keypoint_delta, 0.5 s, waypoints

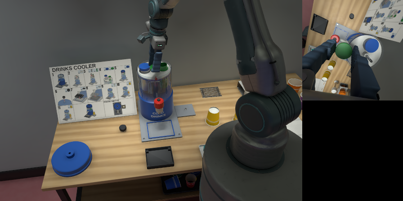R -29 590 960, -18 98 2, -22 -6 97, 45. Base. Camera 936, -4 64 77, 100 6 0

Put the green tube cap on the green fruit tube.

R569511580482500528526499511
